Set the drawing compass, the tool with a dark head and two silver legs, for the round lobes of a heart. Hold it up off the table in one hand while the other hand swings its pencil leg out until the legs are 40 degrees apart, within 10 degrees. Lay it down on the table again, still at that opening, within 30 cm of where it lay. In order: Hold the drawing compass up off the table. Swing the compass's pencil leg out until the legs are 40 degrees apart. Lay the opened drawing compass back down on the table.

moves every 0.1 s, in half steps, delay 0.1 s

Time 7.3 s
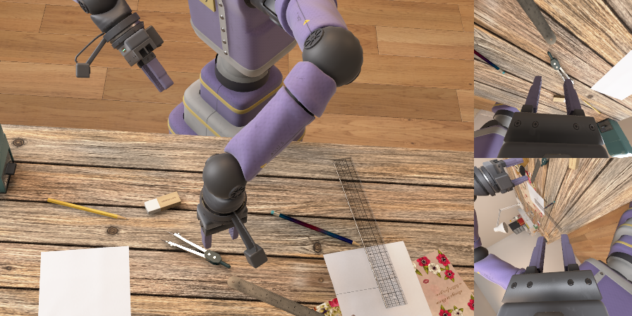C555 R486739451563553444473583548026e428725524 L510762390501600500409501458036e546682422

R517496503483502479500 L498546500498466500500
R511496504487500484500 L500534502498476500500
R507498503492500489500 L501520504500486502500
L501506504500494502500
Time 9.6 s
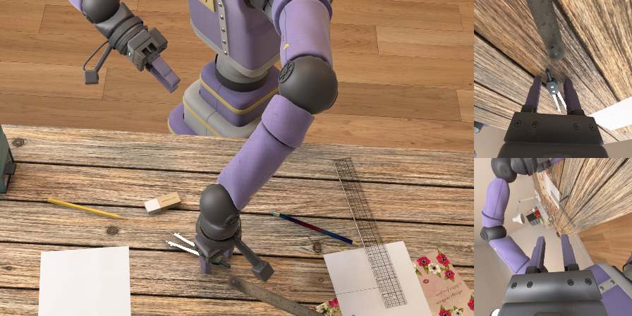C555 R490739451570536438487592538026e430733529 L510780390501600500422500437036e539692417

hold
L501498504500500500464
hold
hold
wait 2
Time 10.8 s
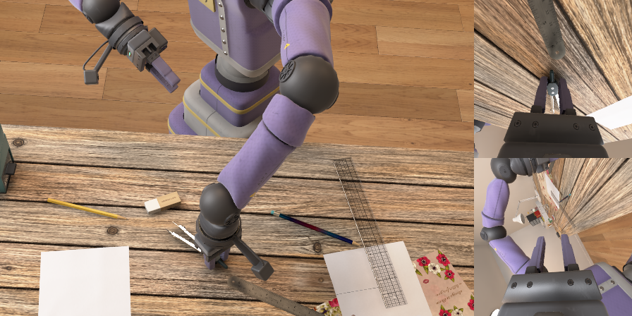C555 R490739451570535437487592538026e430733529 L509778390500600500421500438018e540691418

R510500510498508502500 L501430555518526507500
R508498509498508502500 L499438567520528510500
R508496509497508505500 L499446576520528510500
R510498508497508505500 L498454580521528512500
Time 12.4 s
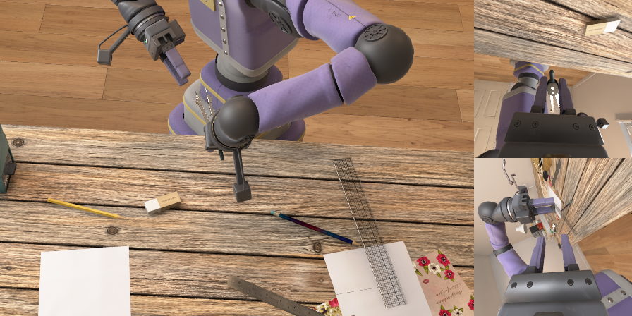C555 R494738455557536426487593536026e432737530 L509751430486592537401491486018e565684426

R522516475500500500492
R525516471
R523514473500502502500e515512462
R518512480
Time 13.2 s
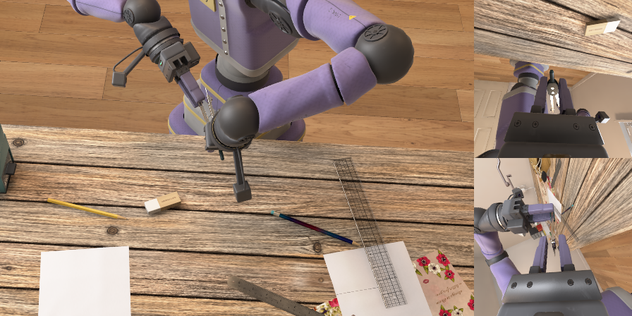C555 R500743446556537426487592536018e437742520 L509751430486592537401491486018e565684426

R500498502500500500482
hold
hold
hold
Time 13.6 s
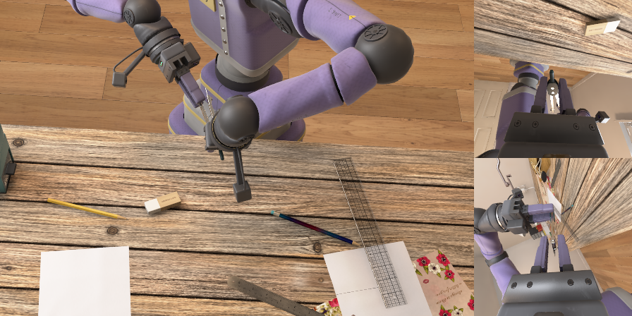C555 R500743446556537426487592536008e437742520 L509751430486592537401491486018e565684426

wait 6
R499500504
hold
hold
R498498502
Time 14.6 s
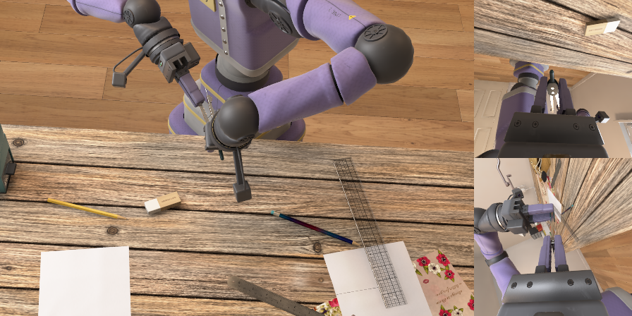C555 R500743446556537426487592536006e437742520 L509751430486592537401491486018e565684426

hold
R498500502500498500500
R494500501501490496500
R489502498505480493500
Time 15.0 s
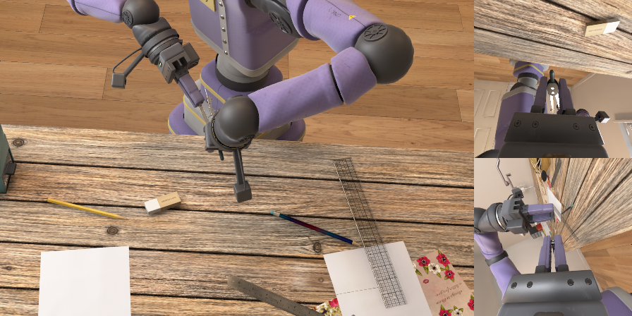C555 R500743446558537427487592536006e437741520 L509751430486592537402491485018e565684426

R485502495506472491500
R480502490506470489500
R478502484504472489500
R482502481504470487500
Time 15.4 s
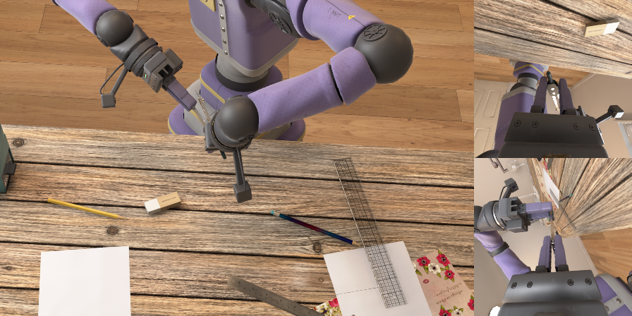C555 R497743444575534443486592537006e432732519 L509751429486592537402492485019e564684426

R484502483505468487500
R486502482504468487500 L501496506
R488504482504468487500
R491504484504468487500
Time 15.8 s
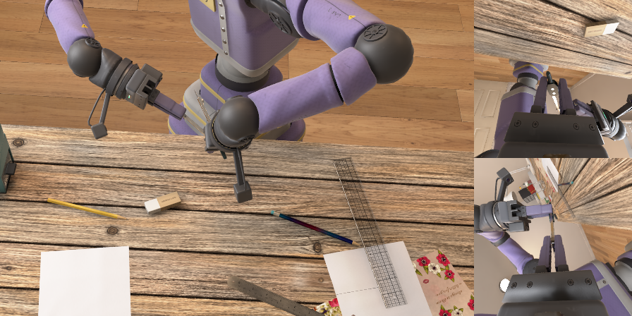C555 R493744440591526468486592536006e438737510 L509751429486592537402492484018e565684426

R493504485504474489500
R496502489502480491500
R499500494501490496500
hold
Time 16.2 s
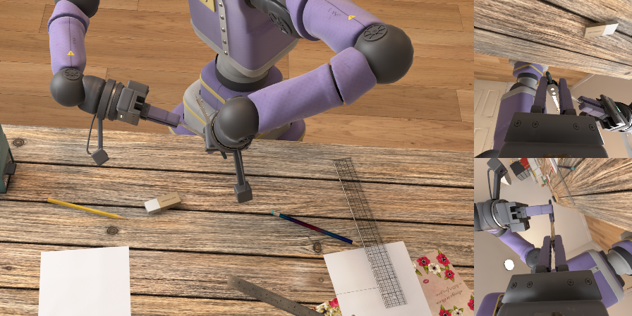C555 R491745437596520483487592536006e442737502 L509751429486592537402492484018e565684426

hold
R502500500500500500519
hold
hold
hold
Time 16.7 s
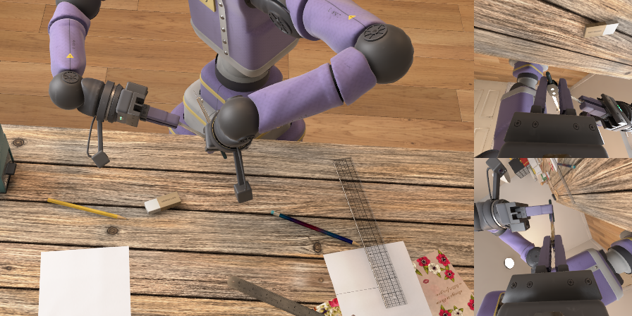C555 R491745437597520484487592536006e443736501 L509751429486592537402492484018e565684426

hold
hold
R495496505
R471492508
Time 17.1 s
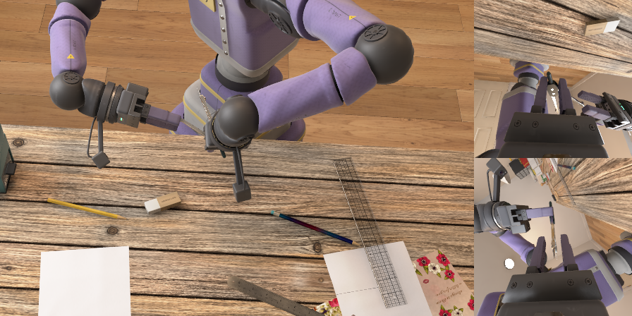C555 R492745437597520484487592536025e443736501 L509751430486592537401491486018e565684426

R445486513 L502500500
R440484514 L506506478493500497500
R445486513 L509512453486500493500
R463490509 L513522432480500492500
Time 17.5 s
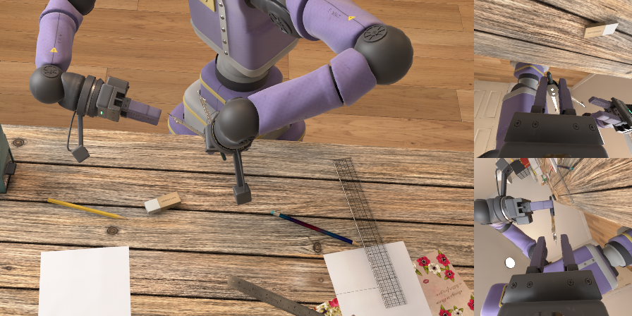C555 R482743438596520483487592536025e441734503 L509752427487593536401492486018e564684426

R479494508 L514532420476498493500
R491496506 L516540417474498491500
L514548420473500489500
L512560428473500489500
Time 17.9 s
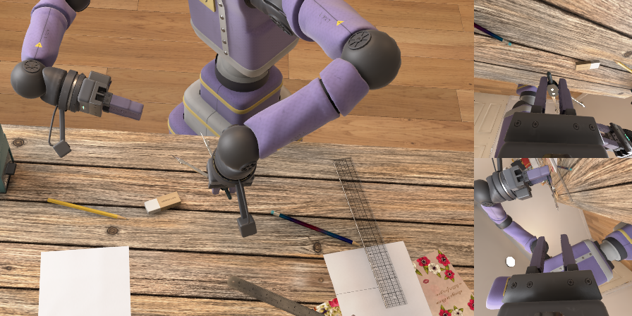C555 R476742439597520483487592536025e439732503 L512759410493598521401496486018e559685423

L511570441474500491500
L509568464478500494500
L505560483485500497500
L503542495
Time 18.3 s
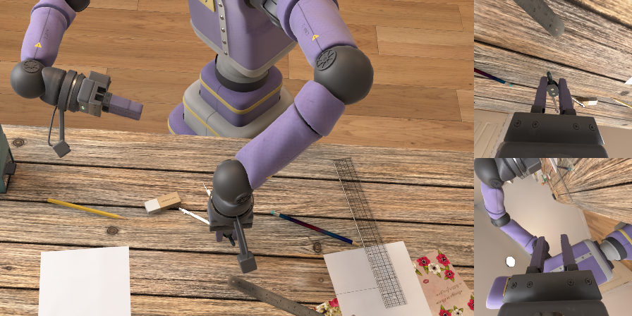C555 R476742439597520483487592536025e439732503 L514774397500600504401501486018e550689419

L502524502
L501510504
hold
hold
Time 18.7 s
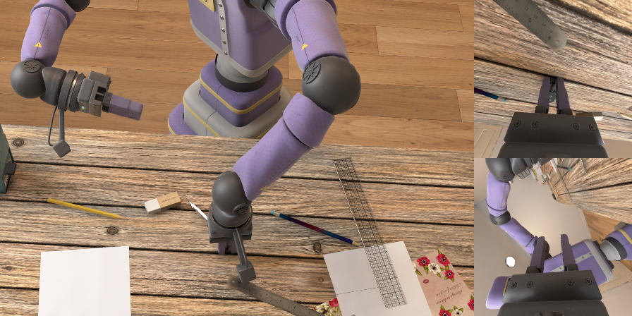C555 R476742439597520483487592536025e439732503 L514781396501600501401501486000e547692418

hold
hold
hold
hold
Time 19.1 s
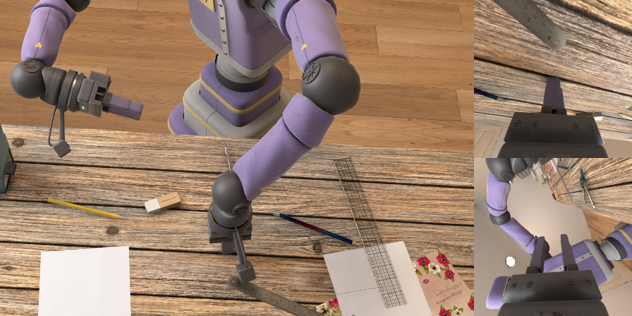C555 R476742439597520483487592536025e439732503 L514781396500600501401501486000e547692418

hold
L503480514500508500532
L504464528500516500500
L505458546498526500500
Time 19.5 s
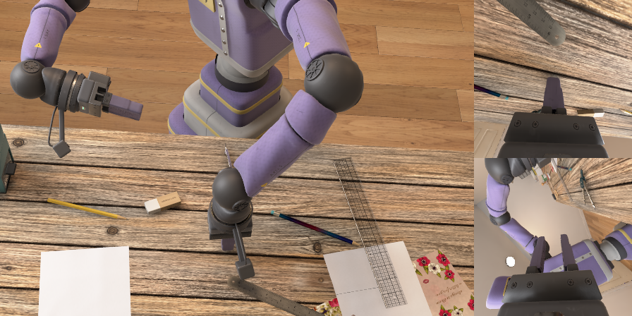C555 R476742439597520484487592536025e439732503 L514778398500600501400500491000e548691418

L507460564498534500500
L509466574500538500500
L510474578500538500500
L510484580500538500500
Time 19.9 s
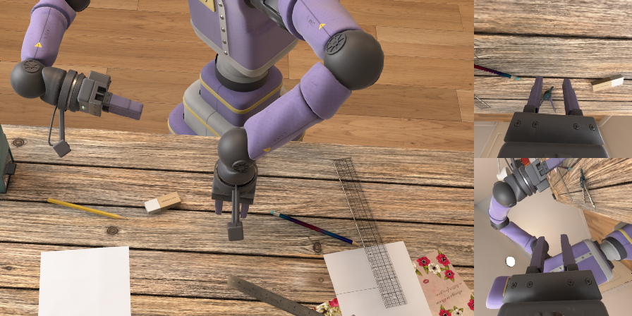C555 R476742439597520484487592536025e439732503 L516770411500600500401500516032e554683422

L510496578500538498500
L508510560502530498500
L506520538502522500500
L502514520
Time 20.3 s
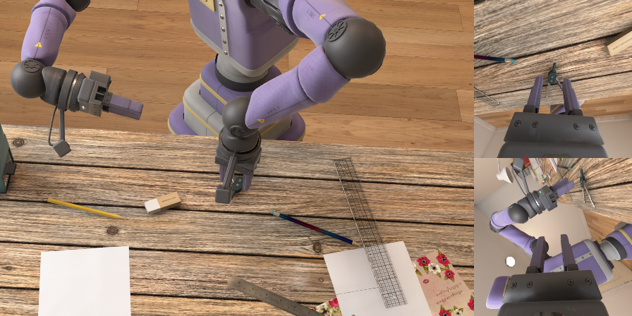C555 R476742439597520484487592536025e440732503 L517771425500600500408500540032e554680424

L502504510500504500500
hold
hold
hold
hold
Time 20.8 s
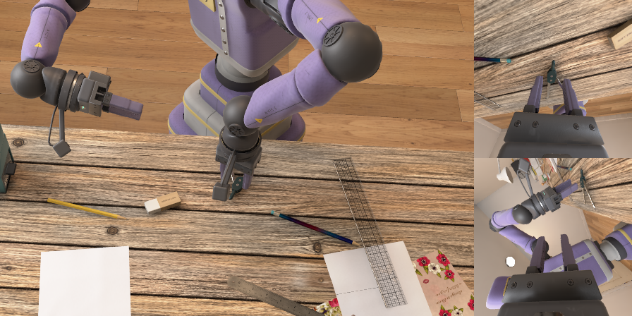C555 R476742439597520483487592536025e439732503 L517772426500600500410500543032e553681423

L500500502
hold
L502500502
hold
hold
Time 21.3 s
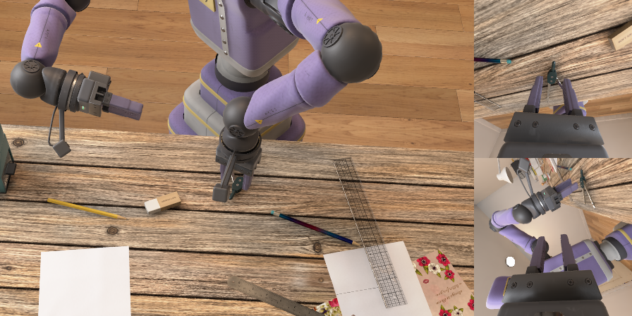C555 R476742439597520483487592536025e439732503 L517772426500600500410500543032e553681423

hold
L501512504
L499528506e475518487
L499532506500498500500
L501526504
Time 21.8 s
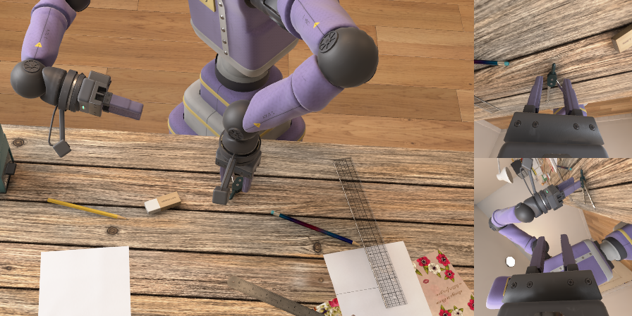C555 R476742439597520483487592536025e439733503 L517775426500600500410500543032e551683422

L503518504
L503512504
L501506504
hold
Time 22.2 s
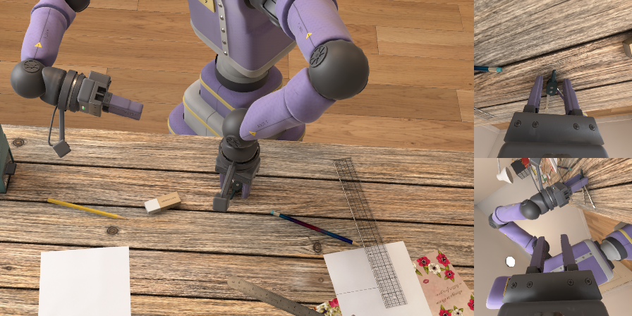C555 R476742439597520483487592536025e439733503 L518780426500600500409500542032e549687420

hold
L501498504500500500468
hold
hold
hold
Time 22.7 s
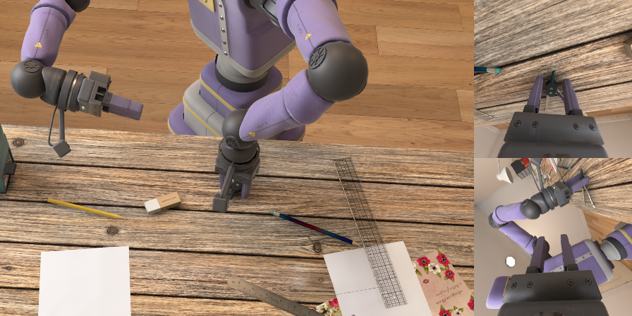C555 R476742439597520483487592536025e439733503 L517781426500600500409500542026e549687420

hold
hold
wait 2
L500478500
L496456493
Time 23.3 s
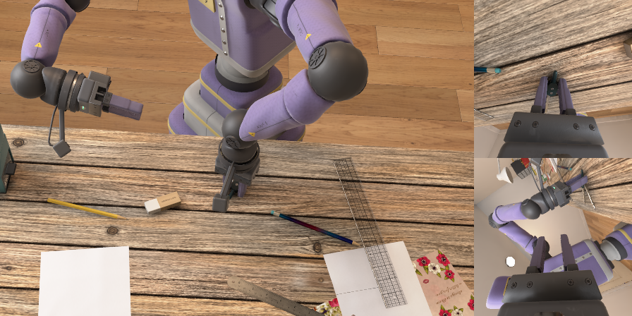C555 R476742439597520483487592536025e439733503 L517780426500600500409500542018e549687420

L492444471
L485446448
L481480435
L479518435
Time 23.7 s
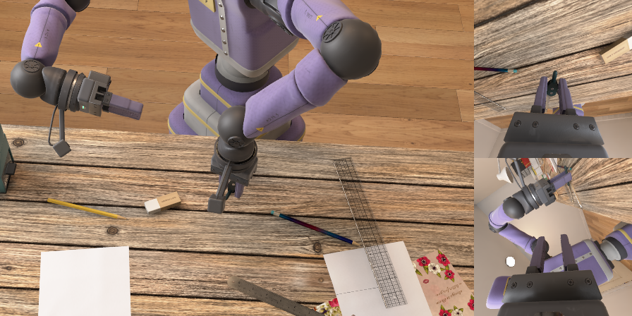C555 R476742439597520483487592536025e439733503 L515769418500600500409500542018e552680424

L487542456
L494548481
L499538496
L502522502
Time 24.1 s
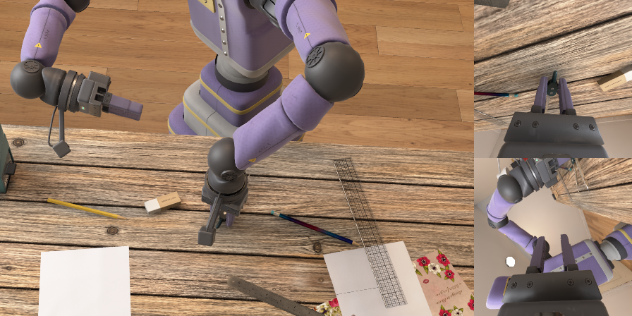C555 R476742439597520483487592536025e439733503 L512778409500600500409500542018e548687420

L500510502
L500502502
hold
hold
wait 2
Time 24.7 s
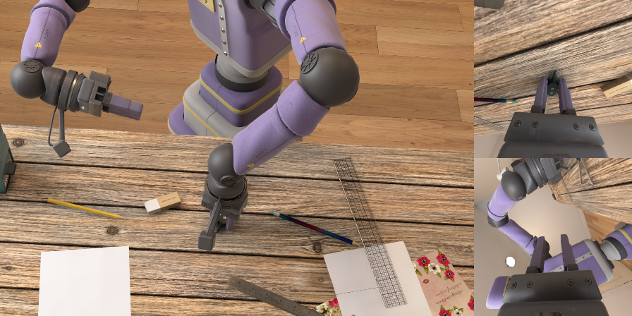C555 R476742439597520483487592536025e439733503 L512781409500600500409500542018e546689419

hold
L501496506
hold
L501498504
hold
L500498502500500500514
hold
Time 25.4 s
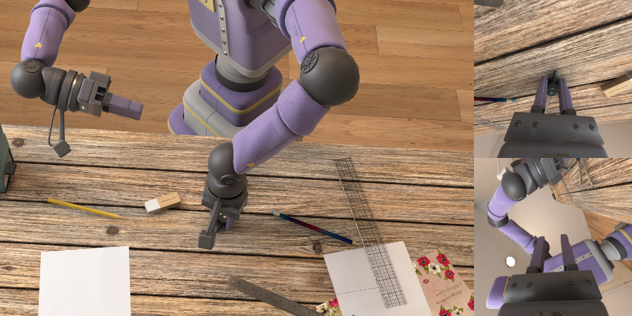C555 R476742439597520483487592536025e439733503 L512781409500600500409500542018e546689419

hold
hold
L501494504
L501476504
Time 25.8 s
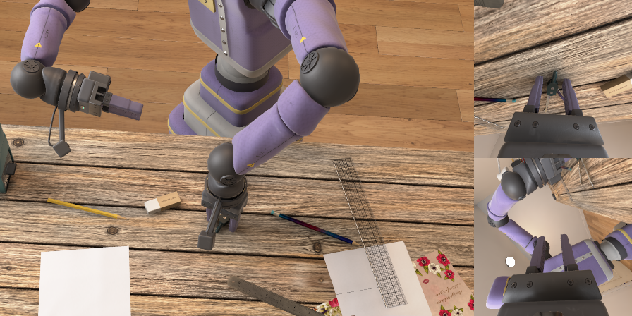C555 R476742439597520483487592536025e439733503 L512780409500600500409500542032e546689419

L501452504
L501430504
L503418504
L503426504
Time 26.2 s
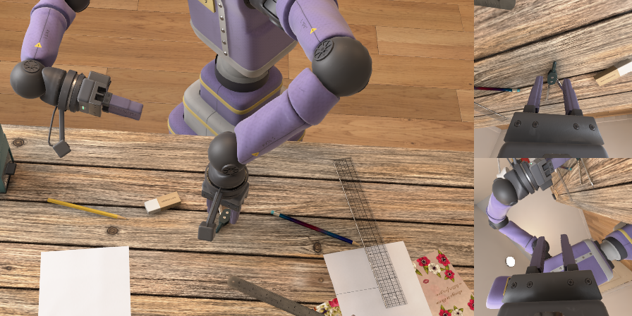C555 R476742439597520484487592536025e439733503 L512771409500600500409500542032e551684421

L501446504e511476514
L501470504
hold
hold
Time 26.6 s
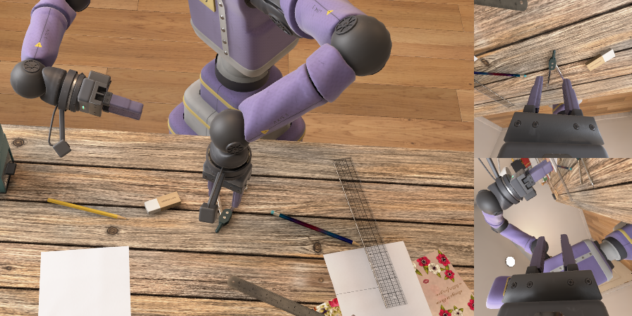C555 R476742439597520484487592536025e439732503 L512759409500600500409500542032e556679425

hold
hold
hold
hold
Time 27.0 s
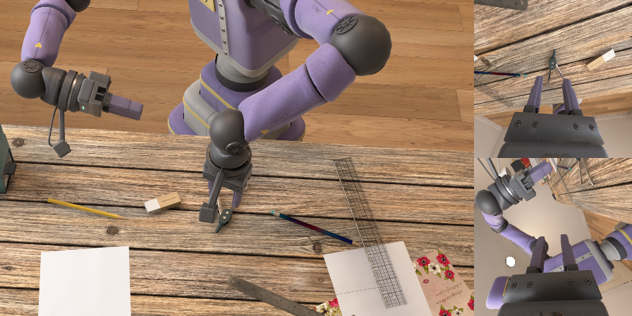C555 R476742439597520483487592536025e439732503 L512759409500600500409500542032e556679425

hold
hold
hold
hold
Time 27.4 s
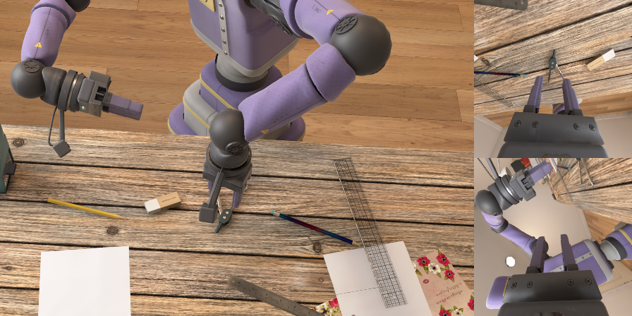C555 R476742439597520483487592536025e439732503 L512759409500600500409500542032e556679425

done
